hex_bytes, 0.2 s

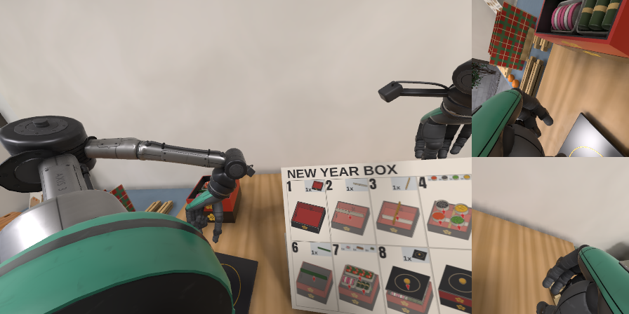R 402 211 329, 5 100 6, 62 -8 78, 18, tips 15 30 124, 20 63 125, 3 63 126, -13 63 122, -28 66 110. L -136 346 310, -13 90 -41, 86 -10 -51, 26, tips 15 -19 124, 15 -75 125, 6 -44 74, -10 -40 66, -21 -39 60. Base. Head 57 17. Camera 449, -7 39 92, 99 16 0

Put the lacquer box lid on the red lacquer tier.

800800800800800800D0080080080080080080080080080080080080080080080078A8B48D477779765ABBB800800800800800800800800800800800800800800800800800800800800
